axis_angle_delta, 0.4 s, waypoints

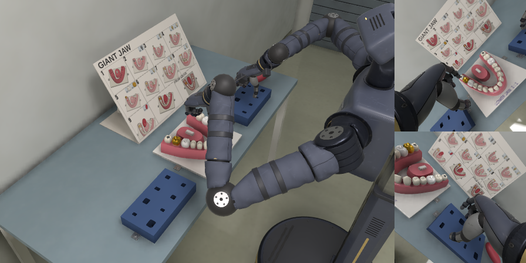R 506 -116 133, 1 0 -100, 97 23 1, 48, tips 15 4 125, 15 89 126, 7 44 74, -10 41 66, -21 40 59. L 510 200 218, 0 0 -100, -97 26 0, 44, tips 15 -6 124, 15 -87 126, 7 -43 74, -10 -40 66, -21 -40 59. Base. Camera 14 994 1020, 40 -62 -68, -84 -55 1

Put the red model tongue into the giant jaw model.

right position: 0.7 -8.4 0.4; rotation: -0.07 0.21 0.97 1.8; gripper: 4.7; thumb: 0.0 0.1 0.0; index: 0.0 0.0 0.0; middle: 0.0 0.0 0.0; ring: 0.0 0.0 0.0; little: -0.1 0.0 0.0
left position: 0.0 0.0 0.0; gripper: 4.3; thumb: 0.0 0.0 0.0; index: 0.0 0.0 0.0; middle: 0.0 0.0 0.0; ring: 0.0 0.0 0.0; little: 0.0 0.0 0.0
base: 0.0 0.0 0.0
